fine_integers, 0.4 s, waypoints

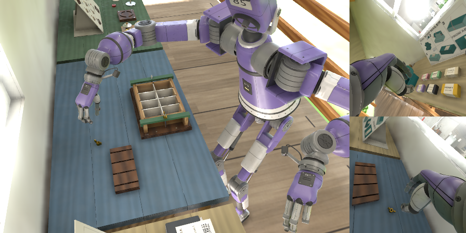R 650 -216 148, 0 1 -100, 87 48 1, 33, tips 15 23 124, 23 71 125, 6 71 125, -10 40 66. L 401 527 225, 39 41 -82, -81 -27 -52, 22, tips 15 -28 124, 23 -65 125, 7 -66 125, -10 -40 66. Base. Camera 848 666 946, -40 -61 -69, -83 55 0
64966,-21589,14771,-15937,-27041,-208,3260,1505,2346,12375,2332,7082,12485,612,7130,12454,-983,4031,6575,40139,52749,22525,-21165,14151,-1428,2196,1505,-2845,12393,2333,-6522,12541,688,-6560,12532,-1014,-4037,6576,0,0,0

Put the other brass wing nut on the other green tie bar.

65498,-22164,3984,-16319,-26867,-49,3423,1519,2236,12389,2332,7162,12497,612,7184,12468,-984,4031,6528,40139,52745,22472,-21171,14161,-1427,2240,1504,-2853,12393,2329,-6516,12542,686,-6563,12529,-1012,-3971,6525,-29,-14,-2
